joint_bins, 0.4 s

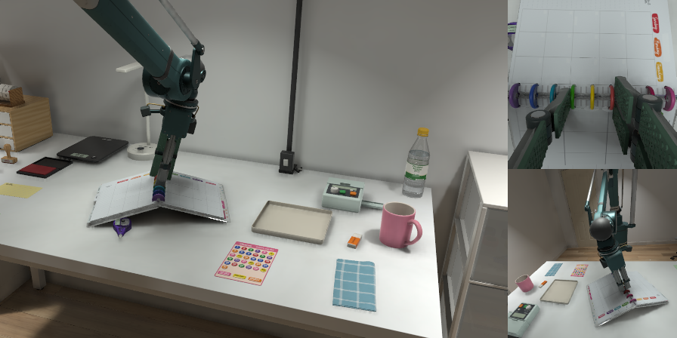R joints -42 55 125 14 97 63, 722 720 93, -24 9 -97, 35 94 0, 55. Torso joints 148. Camera 320 -523 653, 45 81 -38, 88 -47 4

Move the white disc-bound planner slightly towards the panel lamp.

120 123 141 104 115 134 71 128
